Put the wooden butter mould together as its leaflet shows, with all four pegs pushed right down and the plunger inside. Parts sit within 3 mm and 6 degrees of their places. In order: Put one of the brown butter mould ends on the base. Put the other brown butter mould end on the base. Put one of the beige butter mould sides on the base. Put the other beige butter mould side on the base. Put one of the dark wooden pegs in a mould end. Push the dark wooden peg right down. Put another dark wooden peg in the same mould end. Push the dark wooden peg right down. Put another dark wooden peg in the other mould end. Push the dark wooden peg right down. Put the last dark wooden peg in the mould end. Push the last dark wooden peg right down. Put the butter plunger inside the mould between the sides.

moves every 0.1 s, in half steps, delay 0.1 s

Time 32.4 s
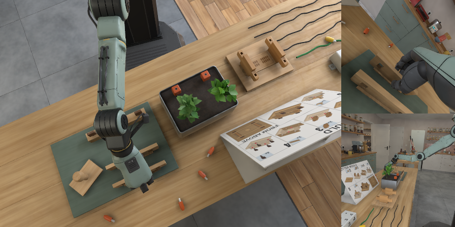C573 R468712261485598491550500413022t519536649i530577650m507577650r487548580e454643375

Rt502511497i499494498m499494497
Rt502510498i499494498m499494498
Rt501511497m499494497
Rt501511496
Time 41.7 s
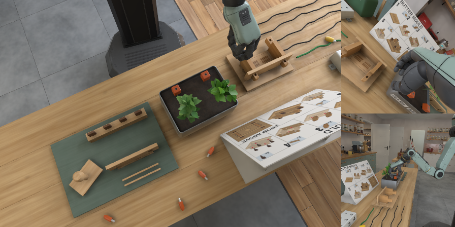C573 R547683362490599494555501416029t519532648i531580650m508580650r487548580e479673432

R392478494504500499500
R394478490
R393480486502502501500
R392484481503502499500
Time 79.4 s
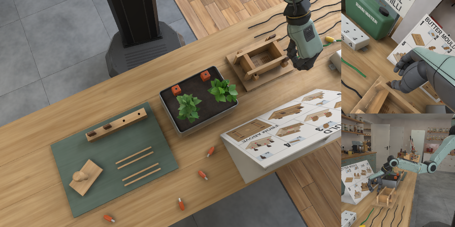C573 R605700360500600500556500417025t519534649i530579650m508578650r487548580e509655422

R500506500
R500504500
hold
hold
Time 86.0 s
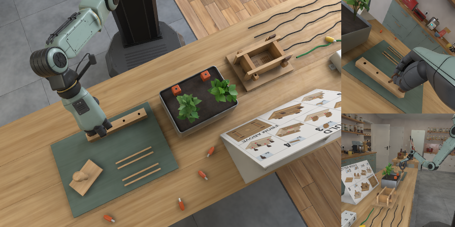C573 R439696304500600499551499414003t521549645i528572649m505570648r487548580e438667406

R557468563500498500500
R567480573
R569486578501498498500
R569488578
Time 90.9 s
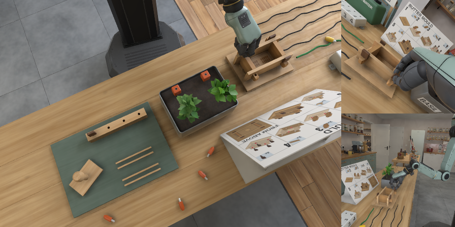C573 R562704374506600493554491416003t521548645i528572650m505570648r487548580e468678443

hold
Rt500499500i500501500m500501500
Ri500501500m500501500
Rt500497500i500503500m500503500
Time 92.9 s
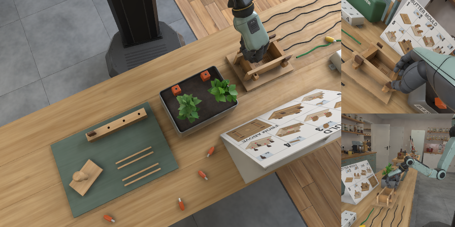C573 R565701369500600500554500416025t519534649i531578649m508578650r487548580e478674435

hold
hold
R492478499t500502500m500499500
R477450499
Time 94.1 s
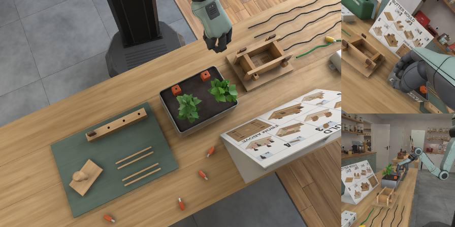C573 R529681368501600500553499416022t520535649i531577649m508576650r487548580e464678439

R394490471
R397494466501502503500
R400498458
R403502451
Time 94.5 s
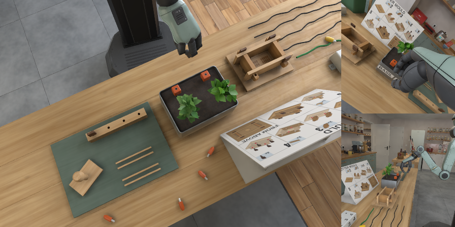C573 R506679362501600500553500415022t520535649i531577649m508576650r487548580e457679441

R407508444499502502500
R411514439
R416518434
R420522429
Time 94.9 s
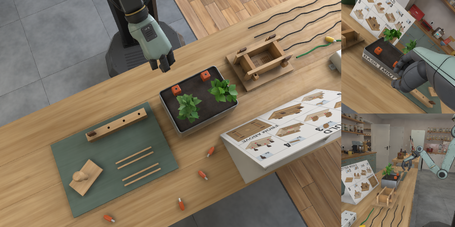C573 R485681349501600500552500415022t520535649i531577649m508576650r487548580e453679438

R423522428499502502500
R423522428
R421522427
R421522427
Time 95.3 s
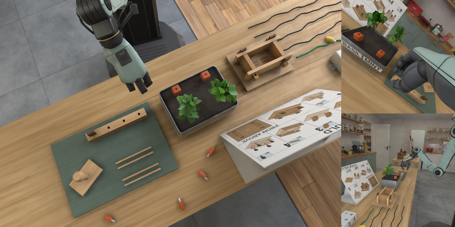C573 R467686333501600501552500415022t520535649i531577649m508576650r487548580e450677428

R422522430497502501500
R422520430
R422520430
R422520430
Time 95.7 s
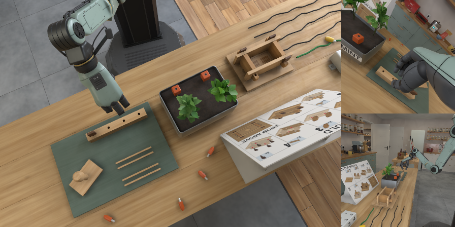C573 R450691317501600501552500414022t520535649i531577649m508576650r487548580e444673417

R422520430
R421522432499502502500
R428526438
R438532446
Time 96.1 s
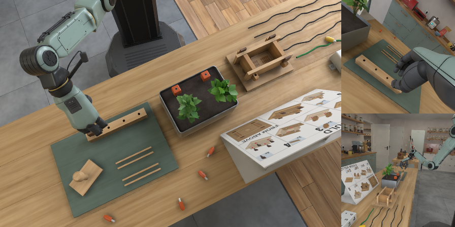C573 R432696302501600501551501414022t520535649i531577649m508576650r487548580e436666405

R461540466
R484546484
R497542495
R503532499
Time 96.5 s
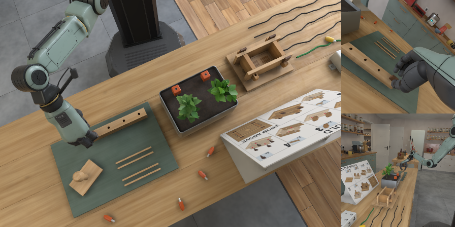C573 R424705296501600501551501414022t520535649i531577649m508576650r487548580e431662399

R502518501
hold
hold
hold
hold
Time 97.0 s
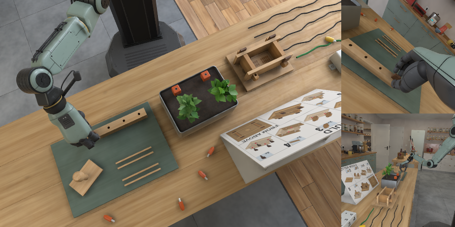C573 R424708296500600500551500414022t520535649i531577649m508576650r487548580e432663400

hold
Rt500508499i498496499m499495498
Rt501512497i498495499
Rt501511497m499495498
Rt502511497i499495499m499495498
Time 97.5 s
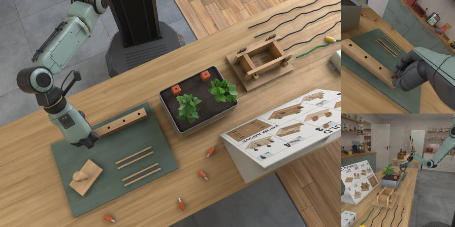C573 R424708296500600500551500414009t520544647i529573649m507572648r487548580e432663400

Rt502510497i499495499m499495498
Rt502511496m499495498
Ri499495498
Rt501510496m499495498
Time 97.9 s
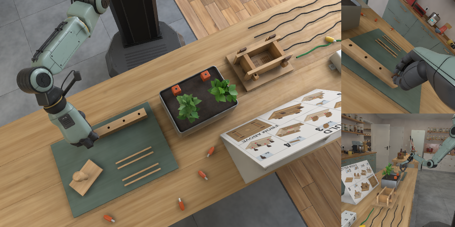C573 R424708296500600500551500414003t521548646i528572649m506570647r487548580e432663400

hold
hold
R500478500
R500454500
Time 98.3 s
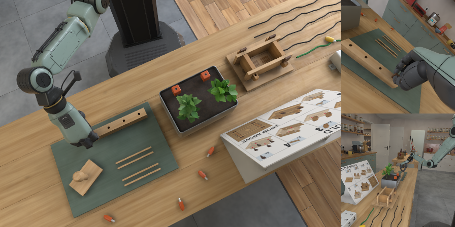C573 R424708296500600500551500414003t521549646i528572648m505569647r487548580e432663400

R503444503
R510446509500500500500
R532448523
R556452542500498500500
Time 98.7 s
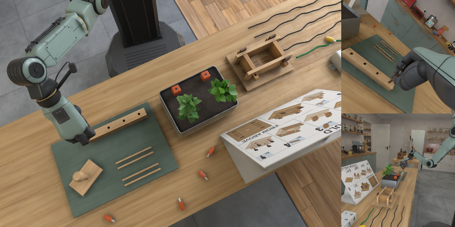C573 R426696297500600500551500414003t521549646i528572648m504569647r487548580e432662399

R571458553
R577464559501498498500
R580468562
R580470562503498499500
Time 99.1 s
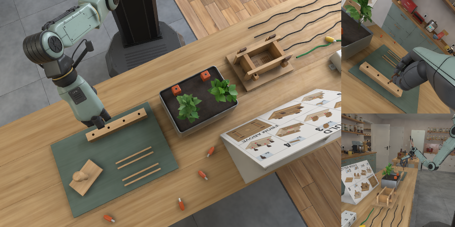C573 R442686309500600498552499414003t521549646i528572648m504569647r487548580e438668406

R580472562503496499500
R582472563
R582472563501498498500
R582472563
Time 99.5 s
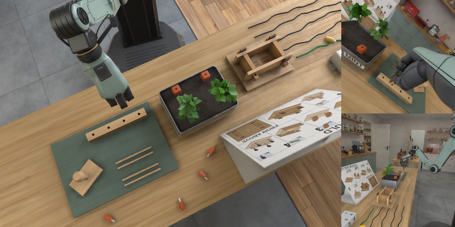C573 R460680323500600498553499415003t521549646i528572648m504569647r487548580e445672415

R582474565
R580474564501498498500
R579476566
R581478567
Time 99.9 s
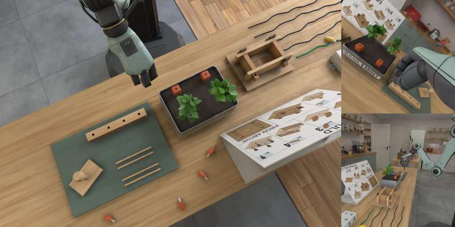C573 R478674337501600498554498416003t521549646i528572648m504569647r487548580e451675423

R579478566
R579480568
R584486564
R589492555
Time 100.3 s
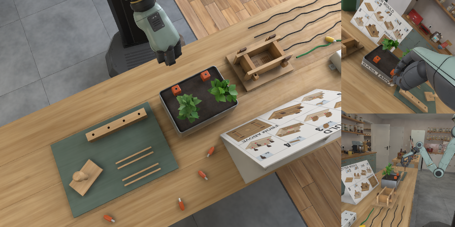C573 R496669352501600498554498416003t521549646i528572648m504569647r487548580e457677429

R594500542501500498500
R600506529
R602514517
R603518507499498497500
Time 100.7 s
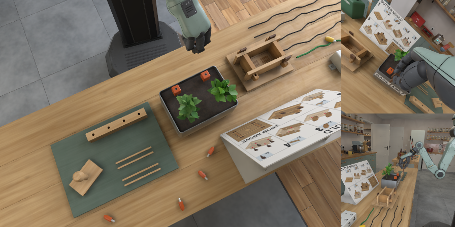C573 R517670360501600498553498415003t521549646i528572648m504569647r487548580e463677432

R604522499
R602526492
R600530485
R599532482
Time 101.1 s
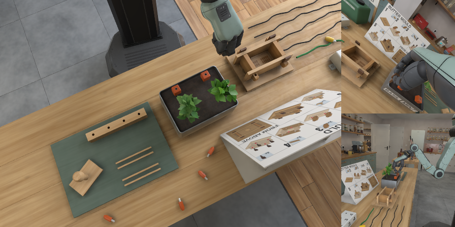C573 R540675359501600498554498416003t521549646i528572648m504569647r487548580e472675430

R598532478
R594534476
R586536476497500497500
R576538479
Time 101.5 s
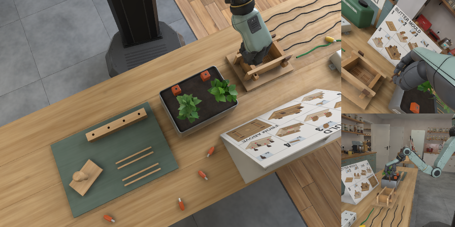C573 R562683355501600498554498416003t521549646i528572648m504569647r487548580e483671426

R556540485
R533538488
R515522492
hold
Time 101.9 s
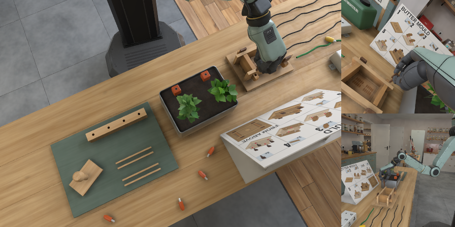C573 R573691352501600497554497416003t521549646i528572648m504569647r487548580e488668424

hold
hold
hold
hold
R498504499499496497500
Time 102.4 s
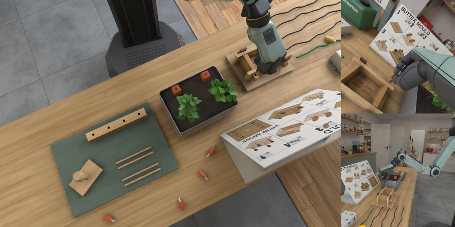C573 R573691352502600497554496416003t521549646i528572648m504569647r487548580e488668424

R497508501497494495500
R497512501497496495500
R498516499497496495500
R500520500
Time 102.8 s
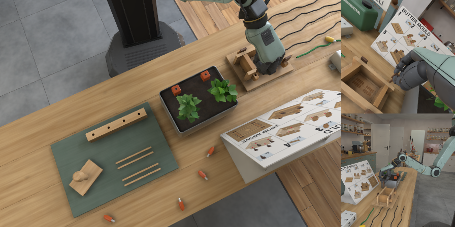C573 R573693352505600495556493418003t521549646i528572648m504569647r487548580e486669426

R500522500
R500520500
R500518500
R500518500
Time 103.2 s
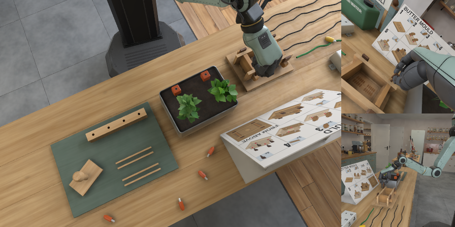C573 R573697352506600495557492418003t521549646i528572648m504569647r487548580e484670427

R498522499
R498524499
R500524500
R500514500
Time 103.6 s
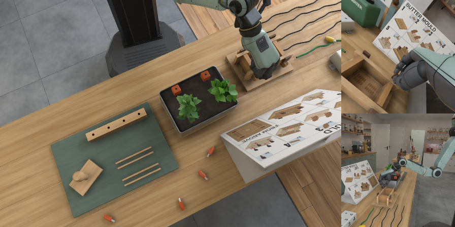C573 R572702352506600495557492418003t521549646i528572648m504569647r487548580e483671428

hold
hold
hold
Rt500505498i500497499m500498499
Rt500501500i500499500m500499500
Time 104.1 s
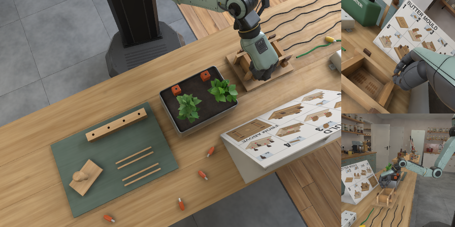C573 R573704352506600495557492418003t521549646i528572648m504569647r487548580e482671428

Rt500499500i500501500m500501500
hold
Rt500499500i500501500m500501500
Ri500501500m500502500
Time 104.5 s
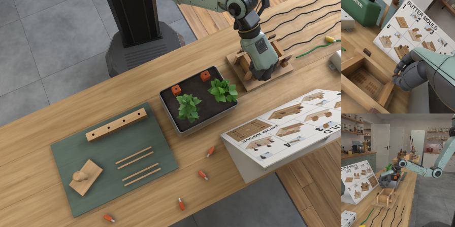C573 R573704352506600495557492418006t521547646i528574649m504570648r487548580e482671428

Rt500497500i500503500m500503500
hold
Rt500493501i501503501m501503501
Rt499492502i502503501m502504502
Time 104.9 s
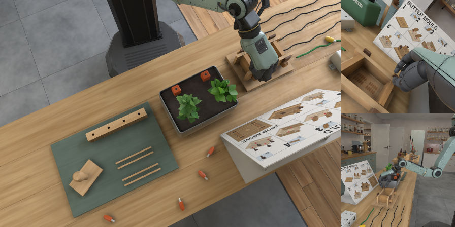C573 R573704352506600495557492418011t521544646i528576649m504573648r487548580e482671428

R500494500t499492502i502502501m502504502
R500482500t499493502i501500500
R503474497501500503500m501501500
R508472490503500503500m501501500
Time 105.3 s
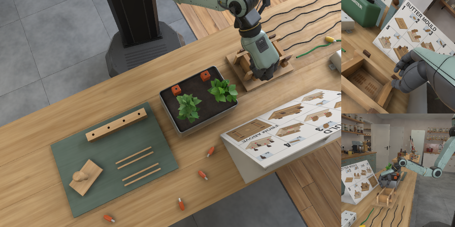C573 R573701352506600495557492418023t520536648i530578650m506577650r487548580e483671428

R513482481504500506500i501500500m501501500
R517494474506500508500t500499500
R516504476506500508500m501501500
R509512486
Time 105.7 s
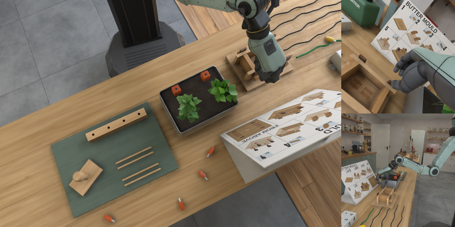C573 R575698347501600499557498418025t520534649i531578650m508578650r487548580e489667423

R502514494502500501500
R498510499
R500504500
R500504500
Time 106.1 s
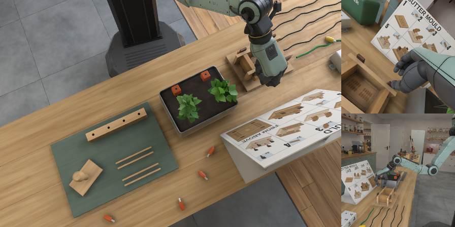C573 R576701346500600500557500418025t520534649i531578650m508579650r487548580e491665420

hold
hold
R489480507500502500500t500496500i500504500m500504500
R474456515t500491500i500508500m500507500
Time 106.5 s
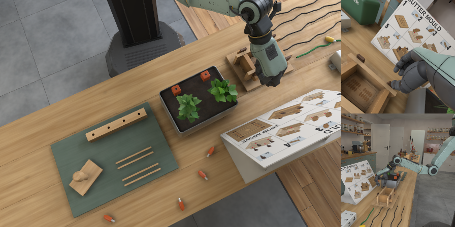C573 R576700346500600500557500418025t520534649i531578650m508579650r487548580e490665420

R451444528500506500500t500489500i500510500m500510500
R427444541500508500500i500508500
R415452548500510500500t500496500
R408458548501510503500
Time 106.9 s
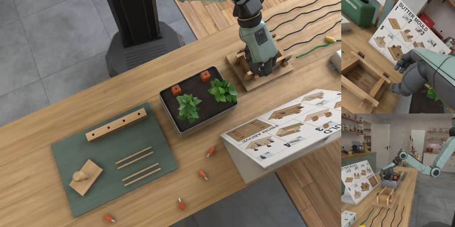C573 R563688353501600499553499415046t519523649i531589650m508589650r487548580e485669425

R406464543501510503500
R404466536501512503500
R399468526503514503500
R396468514503516503500
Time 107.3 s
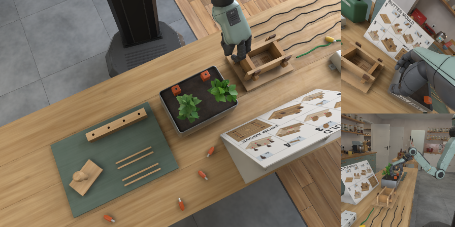C573 R543680362501600499546499411048t519522649i531590650m508589650r487548580e474675432

R394472501501518503500
R395478486501520503500
R396482472501520503500
R397486462501520503500
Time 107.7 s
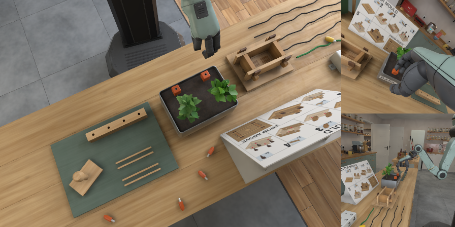C573 R520675362501600500533499406048t519522649i531590650m508589650r487548580e466677436

R403490451501520503500
R408494442501522503500
R413498433499522502500
R417500426499520502500
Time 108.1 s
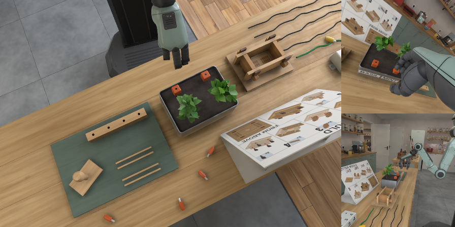C573 R499673350501600500518500402048t519522649i531590650m508589650r487548580e461677433

R421502421499520502500
R424506418499522502500
R429508415497520501500
R432506414497520501500
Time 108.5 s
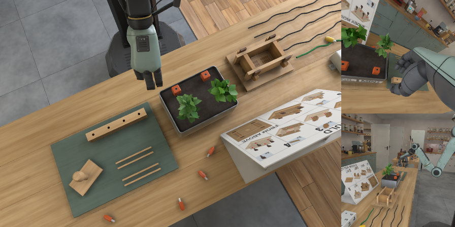C573 R481674333501600501502501400048t519522649i531590650m508589650r487548580e459675424

R432508414497520501500
R430510413497520501500
R430510413497520501500
R432510414497520501500
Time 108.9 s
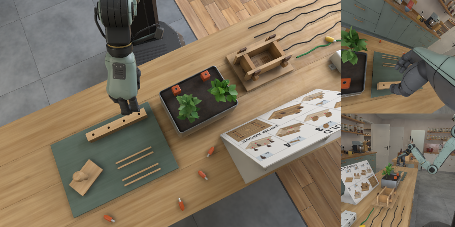C573 R466676315501600501488501401048t519522649i531590650m508589650r487548580e456672413

R432512414497520501500
R432514414497522501500
R431516416497522501500
R431516416497520501500
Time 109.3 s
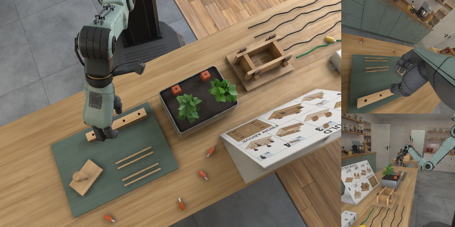C573 R451679296501600501472501404048t519522649i531590650m508589650r487548580e452665401

R431518416497520501500
R430520418497522501500
R433524421497520501500
R437524424495520503500
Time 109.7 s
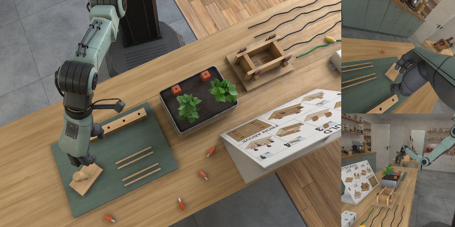C573 R436684278501600502458502409048t519522649i531590650m508589650r487548580e448656388

R442526432495518503500
R450528441496516501500
R454530449497514501500
R465534461497512501500
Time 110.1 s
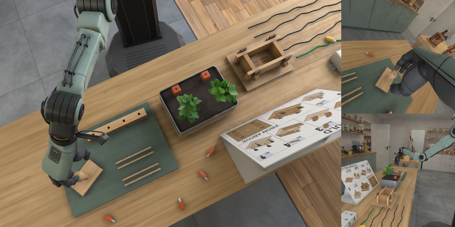C573 R424690264501600501447501416048t519522649i531590650m508589650r487548580e444645377

R477532473497508501500
R489518488
hold
hold
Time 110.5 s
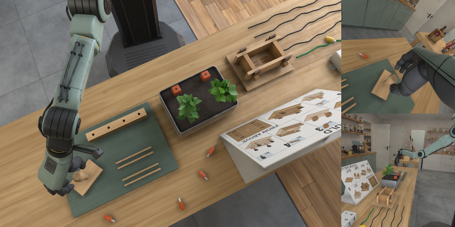C573 R420696259500600501443501418048t519522649i531590650m508589650r487548580e442638371

R500500500
R501506498
R501524498
R500536500
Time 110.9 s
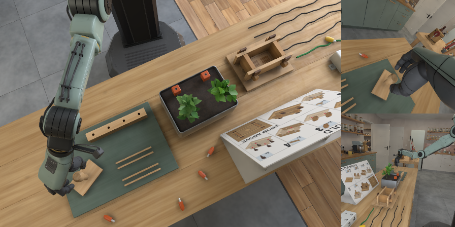C573 R420697259500600500443500418048t519522649i531590650m508589650r487548580e442638372

R499536502
R500526500
R500512500
hold
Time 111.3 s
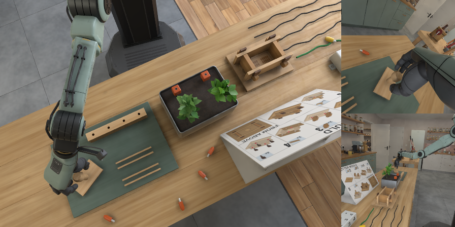C573 R419704259500600501443501418048t519522649i531590650m508589650r487548580e442638371

hold
Rt501505500i498498500m498497500
Rt499504501m498498501
Rt499505501m498498501
Rt500506500i500498500m499498500
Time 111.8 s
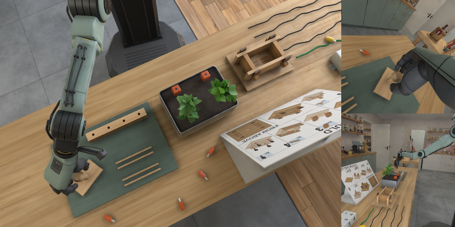C573 R419704259500600500443500418043t520526649i529588650m507588650r487548580e442638371

Rt501508500m499498501
Rt501508500i500498501m499498501
Rt501507500i500498501m499498501
Rt501508499m499497500
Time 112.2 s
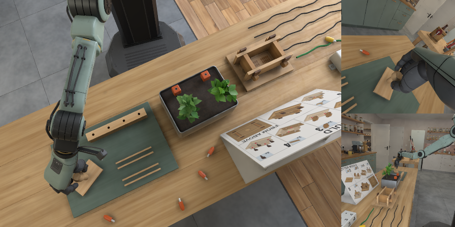C573 R419704259500600500443500418033t520533649i529586650m505586651r487548580e442638371

Rt501509498i500498500m499496499
Rt500509498i499498500m500496499
Rt499509498m500496499
Rt499509498
R499496502t500509498
